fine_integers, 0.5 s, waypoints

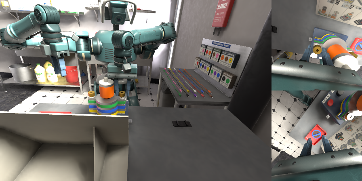R 371 -303 1060, 0 0 -100, 78 63 0, 34. L 493 -61 996, 0 0 -100, -29 -96 0, 34. Base. Camera 968 -167 1253, -84 29 -45, 30 95 5
37064,-30262,105968,13498,28344,24,3377,49325,-6082,99578,31032,-4584,-29,3389,0,0,0

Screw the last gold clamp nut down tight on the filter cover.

37063,-30238,105975,13495,28342,21,3377,48874,-2818,99805,31032,-4638,87,3389,-7,6,2
